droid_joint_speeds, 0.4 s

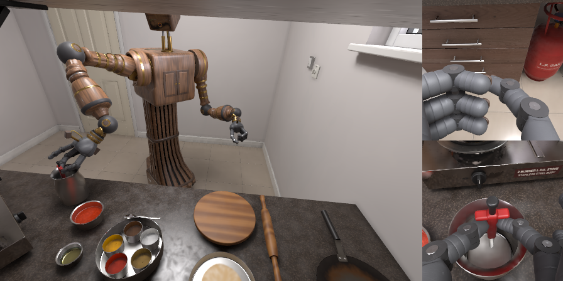R joints -43 120 101 -131 71 40, 471 -713 158, 8 -83 -55, -99 -15 8, 7, tips 0 -13 144, 23 77 145, 0 11 147, -23 78 145. L joints 5 8 105 49 -60 39, 619 138 57, 67 -59 -44, -70 -71 -11, 0, tips 0 0 145, 23 -11 109, 0 -11 108, -23 -11 108. Torso joints 731. Camera 1277 -671 660, -64 58 -51, 64 76 5

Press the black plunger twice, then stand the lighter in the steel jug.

[0.02, -0.02, 0.01, -0.01, 0.01, -0.01, 1.00, 0.000, -0.048, 0.023, 0.000, -0.002, 0.000, 0.000, 0.073, 0.045, 0.000, -0.001, 0.001, -0.01, 0.01, 0.01, 0.00, 0.00, 0.01, 1.00, 0.000, 0.000, 0.000, 0.000, 0.000, 0.000, 0.000, 0.000, 0.000, 0.000, 0.000, 0.000, 0.000]
